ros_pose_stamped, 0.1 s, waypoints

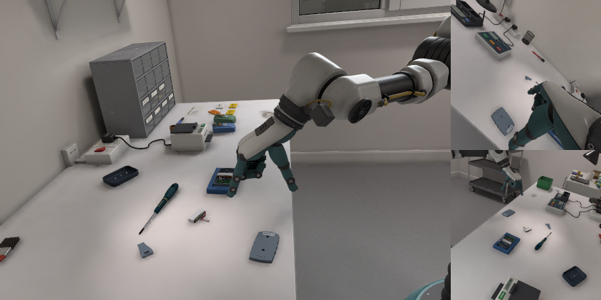R 617 -322 898, 0 0 -100, 82 -57 0, 72, tips 15 -12 123, 15 106 124, 6 44 75, -10 40 66, -21 39 60. Camera 973 99 1249, -50 -75 -43, -80 59 -9
pose: {position: {x: 0.6170, y: -0.3224, z: 0.8983}, orientation: {x: -0.886, y: -0.464, z: 0.000, w: 0.000}}
gripper: {position: 0.0720}
thumb: {thumb_x: 0.0151, thumb_y: -0.0123, thumb_z: 0.1230}
index: {index_x: 0.0153, index_y: 0.1055, index_z: 0.1238}
middle: {middle_x: 0.0060, middle_y: 0.0438, middle_z: 0.0746}
ring: {ring_x: -0.0097, ring_y: 0.0401, ring_z: 0.0662}
little: {little_x: -0.0214, little_y: 0.0391, little_z: 0.0598}

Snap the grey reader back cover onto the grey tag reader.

pose: {position: {x: 0.6171, y: -0.3221, z: 0.8715}, orientation: {x: -0.888, y: -0.460, z: -0.001, w: 0.000}}
gripper: {position: 0.0709}
thumb: {thumb_x: 0.0149, thumb_y: -0.0120, thumb_z: 0.1231}
index: {index_x: 0.0156, index_y: 0.1056, index_z: 0.1242}
middle: {middle_x: 0.0058, middle_y: 0.0433, middle_z: 0.0751}
ring: {ring_x: -0.0098, ring_y: 0.0403, ring_z: 0.0665}
little: {little_x: -0.0213, little_y: 0.0395, little_z: 0.0607}
